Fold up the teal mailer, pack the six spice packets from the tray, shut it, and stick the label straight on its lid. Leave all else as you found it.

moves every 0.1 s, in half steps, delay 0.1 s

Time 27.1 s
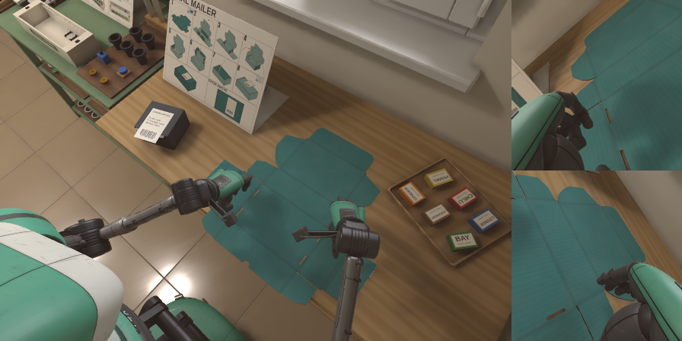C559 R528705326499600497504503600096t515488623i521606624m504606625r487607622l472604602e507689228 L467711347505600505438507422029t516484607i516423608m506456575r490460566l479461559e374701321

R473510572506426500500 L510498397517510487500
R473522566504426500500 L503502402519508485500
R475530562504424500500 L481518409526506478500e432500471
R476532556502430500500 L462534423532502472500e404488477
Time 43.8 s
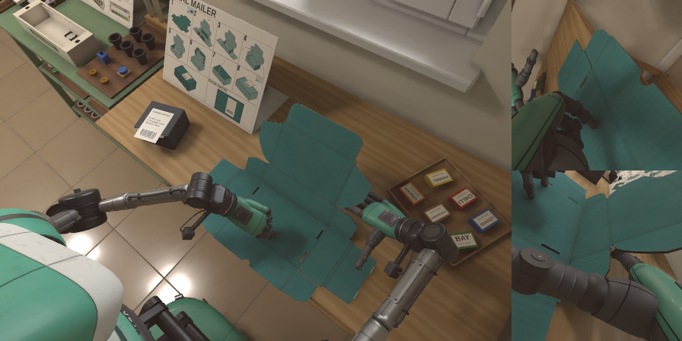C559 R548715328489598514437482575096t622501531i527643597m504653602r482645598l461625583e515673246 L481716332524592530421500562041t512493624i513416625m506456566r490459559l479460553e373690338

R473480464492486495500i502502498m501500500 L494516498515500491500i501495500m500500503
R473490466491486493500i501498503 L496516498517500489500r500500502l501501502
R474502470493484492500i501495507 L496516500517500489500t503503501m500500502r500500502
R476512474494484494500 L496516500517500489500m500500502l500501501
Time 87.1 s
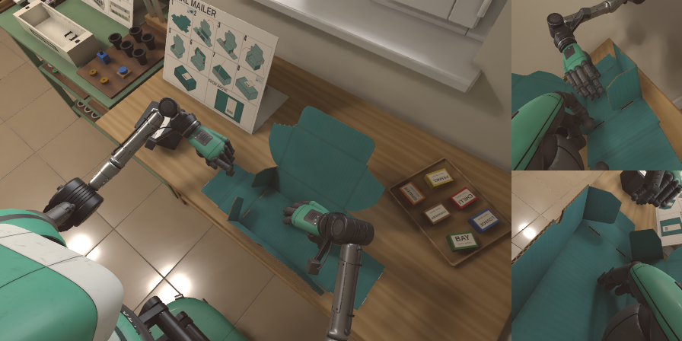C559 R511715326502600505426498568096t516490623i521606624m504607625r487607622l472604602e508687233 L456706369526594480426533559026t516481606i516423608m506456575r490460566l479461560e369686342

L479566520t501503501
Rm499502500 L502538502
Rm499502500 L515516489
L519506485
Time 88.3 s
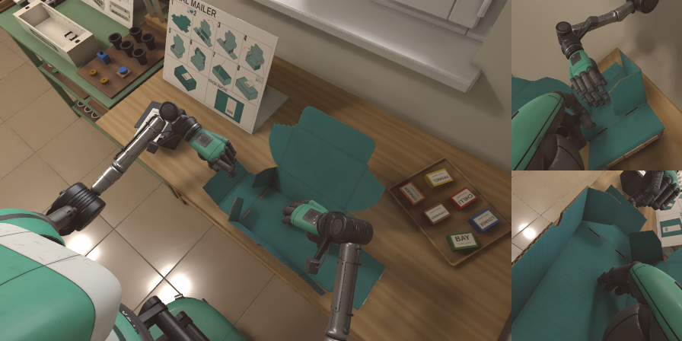C559 R510715326502600505426498568096t516492623i521606624m504606626r487607622l472604602e508687233 L460706366534590473429543556029t516484607i516423608m506456575r490460566l479461560e371689340

L540456469485500483500
L542458467487500483500t500499500
L543462465487500483500
Rm500502500 L547470462487500483500
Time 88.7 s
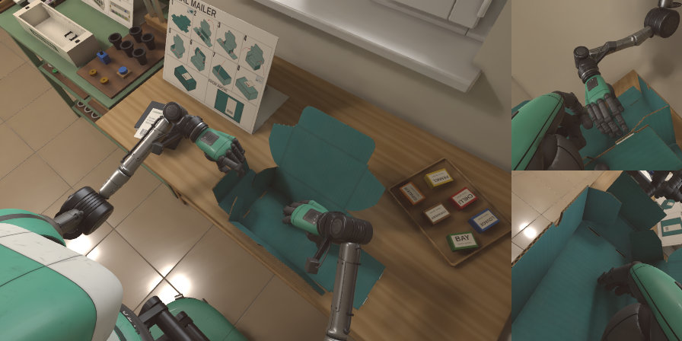C559 R510715326502600504426499568096t516493624i521606624m504607625r487607622l472604602e508687233 L468695358545582465435557551027t516482606i516423608m506456575r490460566l479461560e376691337

L549476460487500485500t500501500
L551482458489500489500
Rt500501500 L551490458493500490500t501501500
Rt501500500 L547496462496500494500t501501500
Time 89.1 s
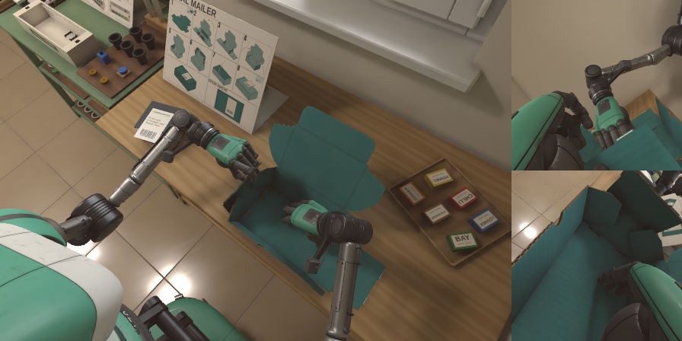C559 R510715326502600504426499568096t516493624i521606624m504607625r487607622l472604602e508687234 L479689349553573458442568545027t515482606i516423608m506456575r490460566l479461560e382694333

L526500478
hold
Lt501501501
hold
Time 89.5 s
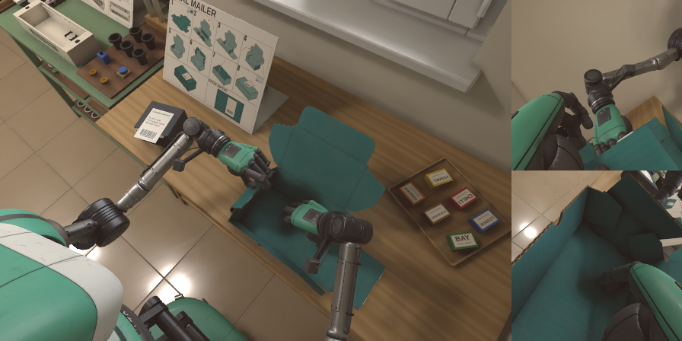C559 R510715326502600504426499568096t516493624i521606624m504607625r487607622l472604602e508687234 L485688344555571456444570544028t516483606i516423608m506456575r490460566l479461560e386695331

Rt500499499 L502502502
Lt501501500
Rt500501500
Lt501502500
Rt500501501
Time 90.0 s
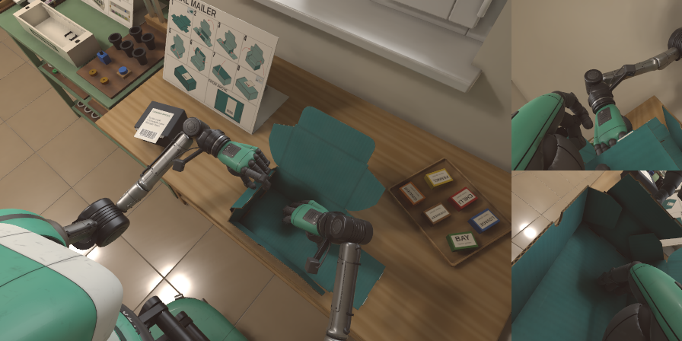C559 R510715326502600504426499568096t516492623i521606624m504607625r487607622l472604602e508687234 L485688344555571457444570544028t517483607i516423608m506456575r490460566l479461560e386695331

Rm500501501
Lt500501500
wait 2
Lt499500500
hold
Rt501501500
hold
Rt501502501m501502501
Rt501503501
hold
Rt500501500
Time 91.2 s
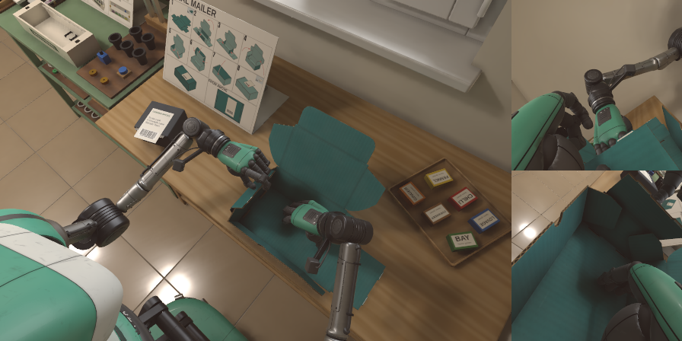C559 R511715326502600504426499568096t516494624i521606624m504607626r487607622l472604602e508687233 L485688344555571457444570544029t516484607i516423608m506456575r490460566l479461560e385695331

hold
Rm500501500
hold
Lt499500500
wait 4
Lt500499499
hold
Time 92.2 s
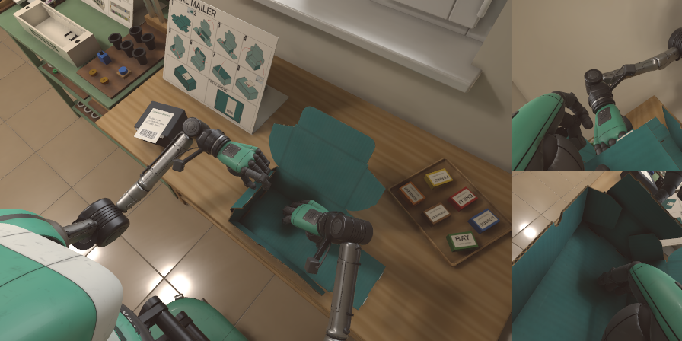C559 R510715326502600504426499568096t516493624i521606624m504607625r487607622l472604602e508687234 L485688344555571457444570544029t516484607i516423608m506456575r490460566l479461560e385695331

hold
hold
Lt500501500
hold
hold
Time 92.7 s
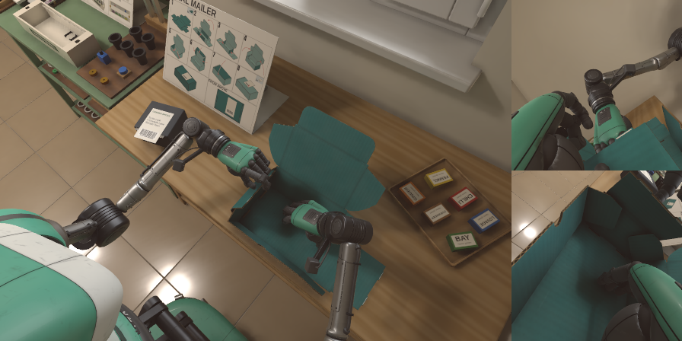C559 R510715326502600504426499568096t516493624i521606624m504607625r487607622l472604602e508687234 L485688344555571457444570544028t516483606i516423608m506456575r490460566l479461560e385695331

Rm501500500 Lt500502500
hold
L485500517502500502500
L449498548507498508500t500501500
Rm500500501 L423502570509498511500
L415514575509500513500
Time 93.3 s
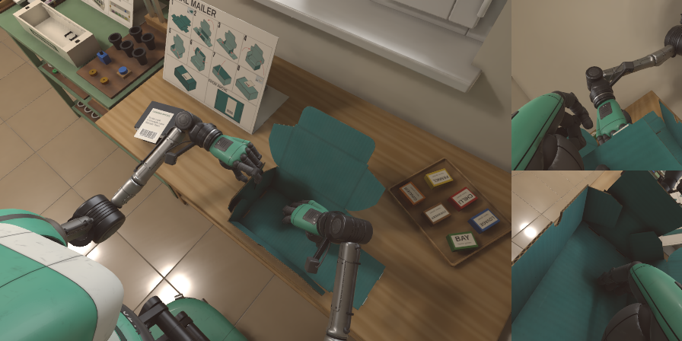C559 R510715326502600504426499568096t516493624i521606624m504607625r487607622l472604602e508687234 L478688351553575460441566546029t516484607i516423608m506456575r490460566l479461560e383694333

L427506564511500515500
Rm500500502 L453472540511500517500
L485448509510494521500
L514448475504480528500t500499500
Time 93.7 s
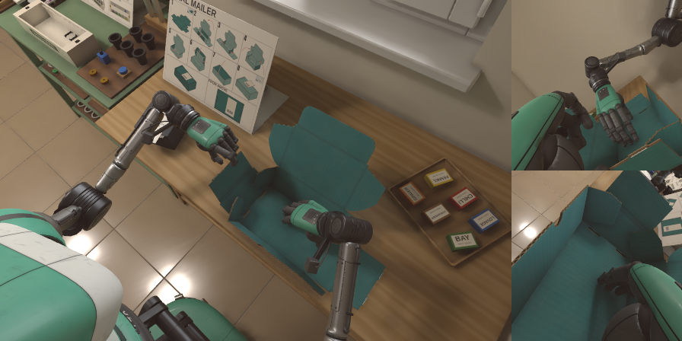C559 R510715326502600504426499568096t516493624i521606624m504606625r487607622l472604602e508687234 L464685362544583466434556550029t516484607i516423608m506456575r490460566l479461560e375689340

L528468452497458534500
L522494442489436539500
L516512441483424541500
L514518441481420542500
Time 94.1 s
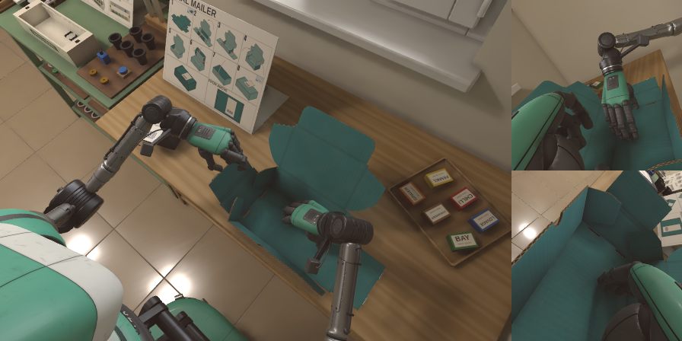C559 R510715326502600505426498568096t516493624i521606624m504606626r487607622l472604602e508687233 L468681352530592476408535519028t516483607i516423608m506456575r490460566l479461560e370687341

L519522438476416534500e501514484
L529528436469414520500e521534464
L535534431467412511500e540546447
Rm501501500 L537538429467412509500e555548436
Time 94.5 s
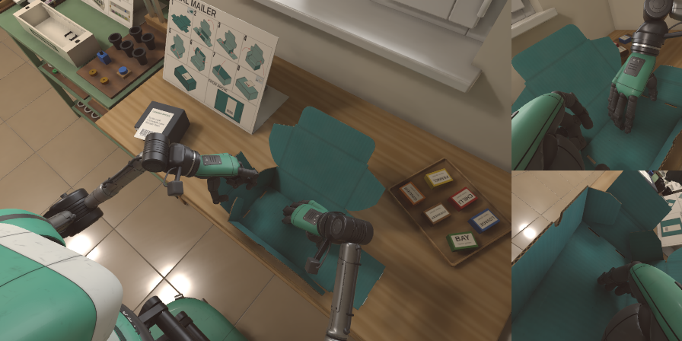C559 R510715326502600505426498568096t516493624i521606624m504606626r487607622l472604602e508687233 L472686338525593474411512456028t516483607i516423608m506456575r490460566l479461560e369691337

L532530443472428506500
L518514471486462503500
hold
hold
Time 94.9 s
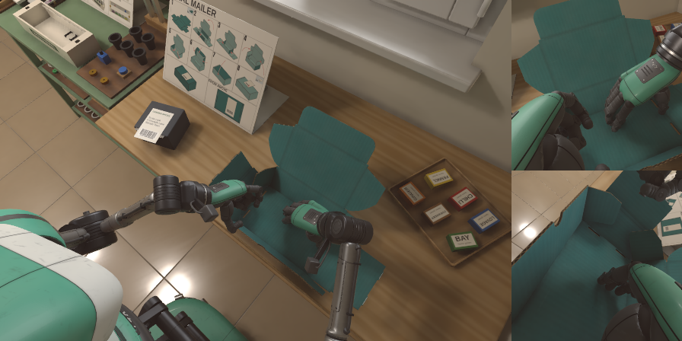C559 R511715326502600504426499568096t516493624i521606624m504607625r487607622l472604602e508687234 L478690328534590473437500423028t516483607i516423608m506456575r490460566l479461560e378698326

Rm500500501
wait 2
Lt500501501i500499502
Lt501504507i500494509m500499508r500501504
Lt502513515i501483516m499488532r499501521l502504510
Lt499522515i502479514m498467546r497477548l499493535
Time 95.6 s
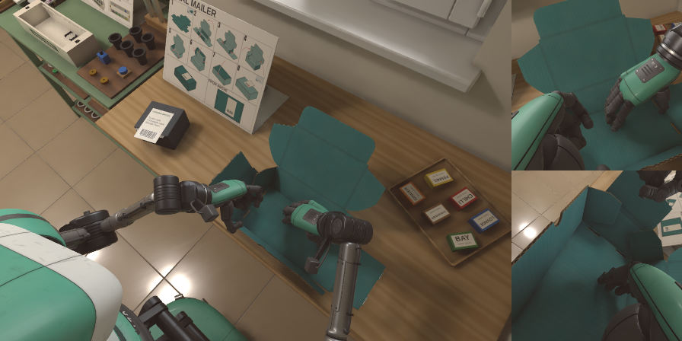C559 R510715326502600504426499568096t516493624i521606624m504607625r487607622l472604602e508687233 L477690328534590473436500423030t516484609i516421611m506456576r490460567l479461560e378698326

Lt497523509i505480507m498446539r497447551l495462547
Lt499516502i503490501m499451519r498435532l491439532
Lt500507499i503495499m500470504r500459508l493448510
Lt500503500m500486500r500480498l498471495
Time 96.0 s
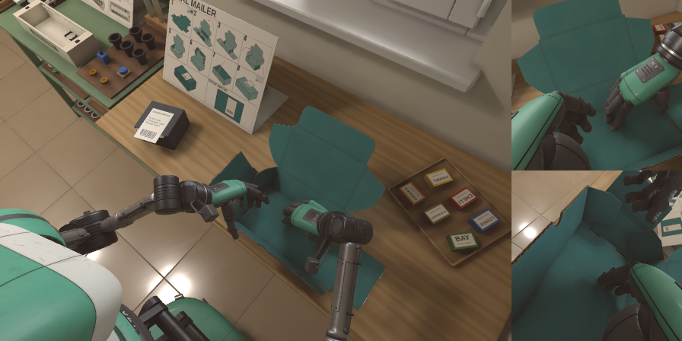C559 R510715326502600504426499568096t516493624i521606624m504607625r487607622l472604602e508687234 L477690328533590473436500423093t515509624i520396624m504407626r487414624l474428609e378698326

Li501499500r500492498l500487495
Lr500495499l501493496
hold
hold
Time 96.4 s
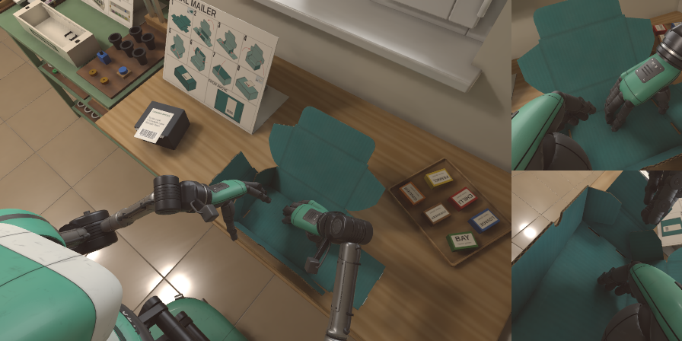C559 R510715326502600504426499568096t516493624i521606624m504607625r487607622l472604602e508687234 L477690328534590473436500423096t515512623i521394624m504394626r487394621l472399604e378698326

hold
hold
hold
hold
Rm501500501
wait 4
Rm500499501
hold
hold
L503532490498500500500t500491502i500503501m500503500r500504500l500503502
L506560479t500490501i500505501m500505499r500506500l500504502
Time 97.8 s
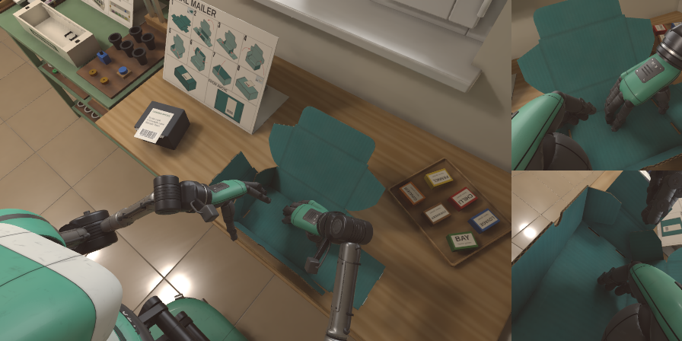C559 R510715326502600504426499568096t516493624i521606624m504606625r487607622l472604602e508687233 L478691328534590473436500423096t515512623i521394624m504394626r487394621l473397603e378698326

L505562482t500491501m500505500l500504502
L503548492t500495500i500506500m500505500r500506500l500504502
L502540498t500494500i500505500m500505500r500506500l499505502
L502534502i500505500m500505500r500506500l499505502
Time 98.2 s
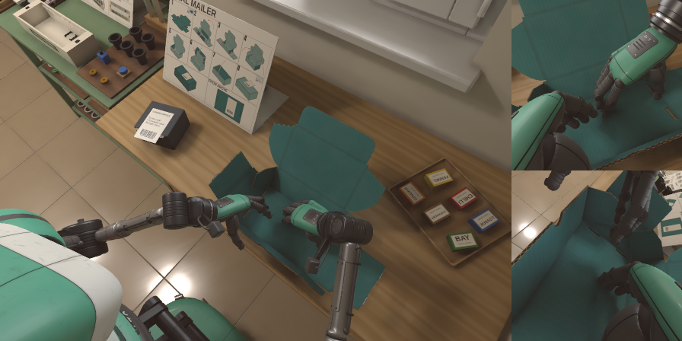C559 R510715326502600504426499568096t516493624i521606624m504606625r487607622l472604602e508687234 L478703324533590472436500423085t515501624i521402625m504400625r488401621l473404607e373700322

L502522502t500494500i500505500m500505500r500506500l500503501
L502508502t500494500i500505500m500505500r500506500l500504501
Lt500494500i500505500m500505500r500506500l500509501
L502500504t500495500i500505500m500505500r500506500l500508501
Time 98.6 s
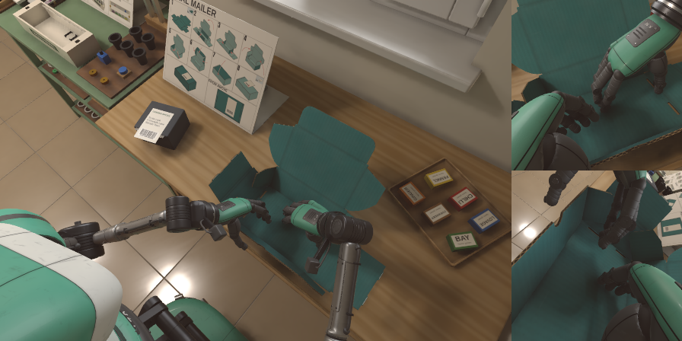C559 R510715326502600504426499568096t516493624i521606624m504606625r487607622l472604602e508687233 L478706324533590472436500423071t515494624i521408625m504406625r488409621l472410609e370701320

Lt500496500i500505500m500505500r500506500l500506500
Lt500496500i500505500m500505500r500505500l500505500
Rm500499500 L502500502t500496500i500505500m500505500r500505500l500505500
Lt500496500i500505500m500505500r500505500l500506500
